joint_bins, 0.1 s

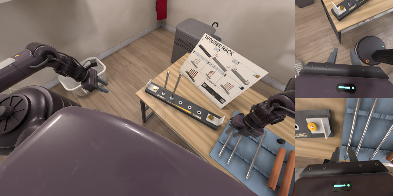R joints 92 47 -118 92 -70 7 133, 449 -273 96, -16 0 -99, 1 -100 0, 28. L joints 100 125 -108 124 -64 11 44, 301 415 190, 35 -36 -87, -71 -71 0, 41. Torso joints 724. Base. Head 31 60. Camera 111 35 698, 43 26 -87, 51 -86 0

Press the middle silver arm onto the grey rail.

124 122 127 111 122 143 126 64 128 128 128 128 128 128 128 95 128 128 128 128 128 128
